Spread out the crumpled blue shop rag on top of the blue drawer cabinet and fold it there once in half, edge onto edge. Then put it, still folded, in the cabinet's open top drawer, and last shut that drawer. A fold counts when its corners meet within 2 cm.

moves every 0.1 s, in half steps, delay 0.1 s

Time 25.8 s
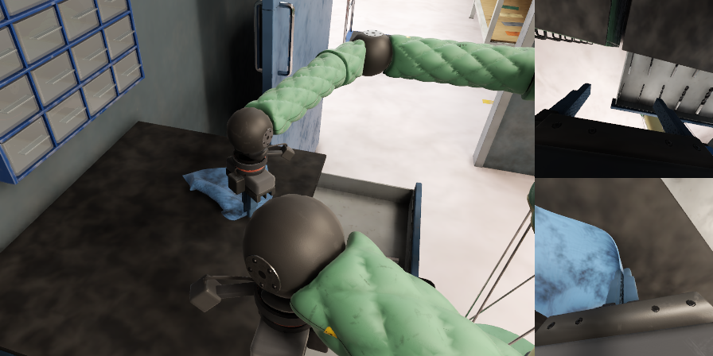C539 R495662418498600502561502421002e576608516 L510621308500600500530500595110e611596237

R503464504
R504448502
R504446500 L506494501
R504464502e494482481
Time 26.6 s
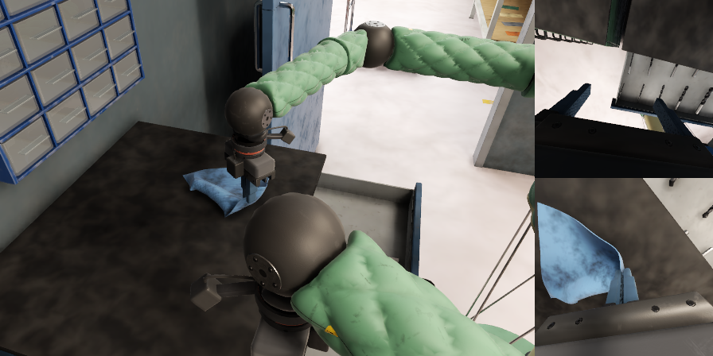C539 R495652418499600502561502421002e576603516 L510622308500600500530500595110e611596237

hold
hold
hold
R526460502500536500500
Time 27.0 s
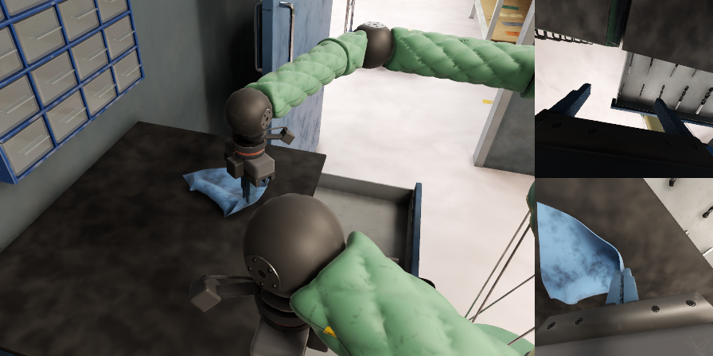C539 R495652418498600502561502421002e576603516 L510621308500600500530500595110e611596237

R547422505500572500500
R556404505499586502500e509456514
R558408502498586499500e509452509
R557408503496586498500e509456509
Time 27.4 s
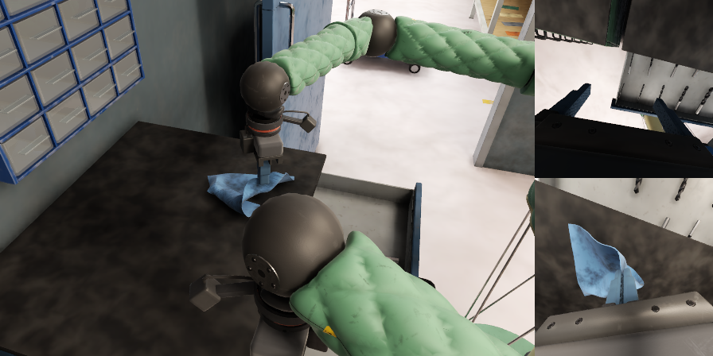C539 R506634419499600501508502400002e579593522 L510621308500600500530500595110e611595237

R555412502496586498500e507460504
R558416502498586499500e509460505
R563422504497586501500e511456508
R566434504494584506500e516460517
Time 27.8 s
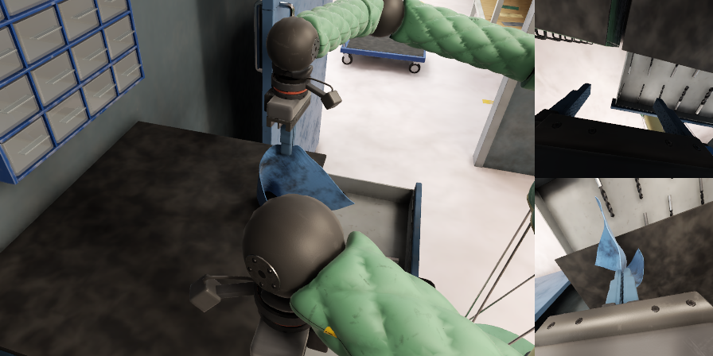C539 R518617419499600500446499416002e583583527 L510621308500600500530500595110e611596237

R568444505494582511500e521460525
R571454506495584513500e523460526
R574460506495582513500e523460521
R575462504495582513500e523456517
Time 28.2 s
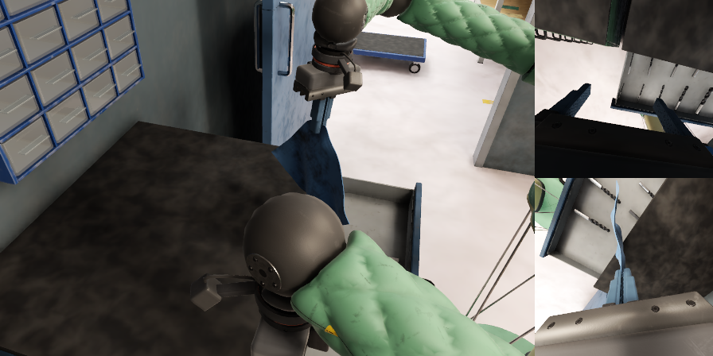C539 R533606420488599500408489463002e589572535 L510621308500600500530500595110e611596237

R574462506495582513500e522452510
R574460506494582515500e524446506
R571462506495576513500e522448501
R545476506496546507500e511470497
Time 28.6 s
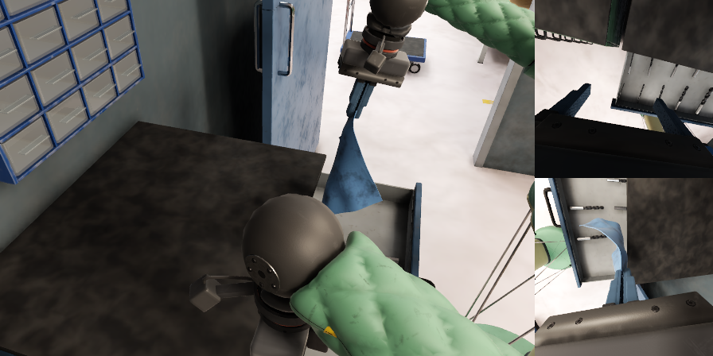C539 R549599421479598506405478522002e596559538 L510621308500600500530500595110e611595237

R516490504499518502500
hold
R499500502500500500500
hold
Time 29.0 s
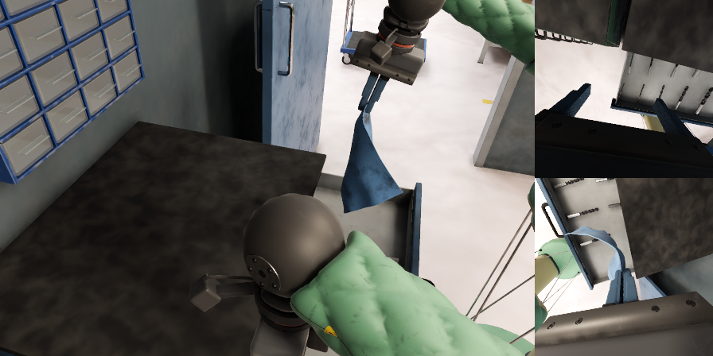C539 R550598421479597507407478529002e597558538 L510621308500600500530500595110e611595237

R506496501
hold
hold
hold
